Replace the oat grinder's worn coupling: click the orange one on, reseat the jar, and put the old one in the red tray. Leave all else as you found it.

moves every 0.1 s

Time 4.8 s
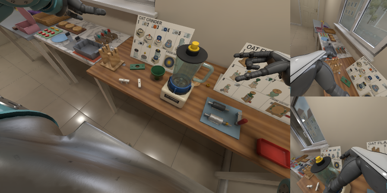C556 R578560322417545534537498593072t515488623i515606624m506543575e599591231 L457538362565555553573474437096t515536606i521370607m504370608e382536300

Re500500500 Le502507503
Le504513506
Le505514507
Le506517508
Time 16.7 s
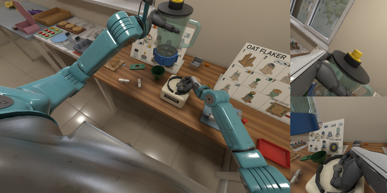C556 R548620351431564535545500589013t517527607i517564608m506544569e582596241 L525547369593528523524500403096t514514622i520390621m502391625e429578320

Rm500500497
R499498500
R499493500m500500497
R499488500
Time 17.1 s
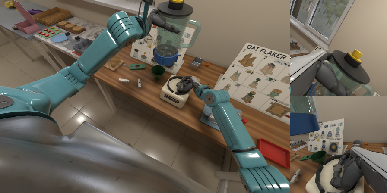C556 R548620351432564534545501589012t516527607i518564608m506544565e582596241 L525548369593528523524500403096t513514622i520390621m502391625e429578320

R499483500t501513493m500500497
R500478500
R503477498
R511476496500501499500m500501499
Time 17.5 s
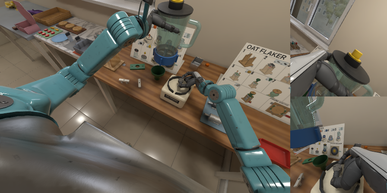C556 R549610351432564535545500589012t517527607i519565608m506544563e583595242 L525547369593528523524500403096t513514622i520390621m502391625e429578320

R528484489500504499500
R542494483500507500500
R548500480499507501500
R549502480500507500500
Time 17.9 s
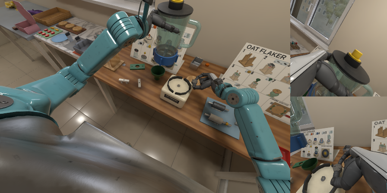C556 R567608345435564541554500584013t517527607i519565608m506545563e591595235 L525547369593528523524500403096t513514622i520390621m502391625e429578320

R550503480500508500500
R550504480500508500500
R550503481500508500500 Lt503472503i499533505m502527502
R549503481500508500500e519493477
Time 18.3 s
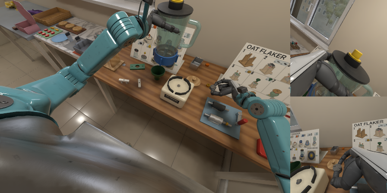C556 R588609337441564549563500577013t517527607i519565608m506545563e598594224 L525547369593528523524500403096t513514622i519390621m502391625e429578320

R549504480500508500500
R549505480500508500500
R549505481500508500500
R549506481500509500500
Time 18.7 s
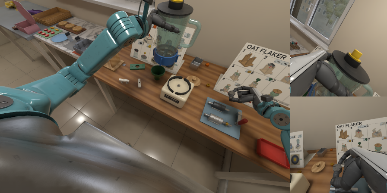C556 R610611328447564555572500569013t517527607i519565608m506545563e605590214 L525547369593528523524500403096t513514622i519390621m502391625e429578320

R549508481500510500500
R548510481500511500500
R548512481500512499500
R547516481499513499500
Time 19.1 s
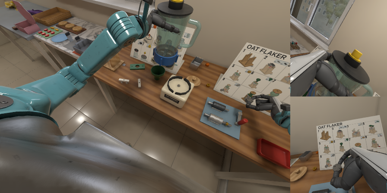C556 R628615322455564562581500558013t517527607i519565608m506545563e608588208 L525547369593528523524500403096t513514622i519390621m502391625e429578320

R545520482500514500500
R542525484500516500500
R536530486500518500500
R531532489500518499500
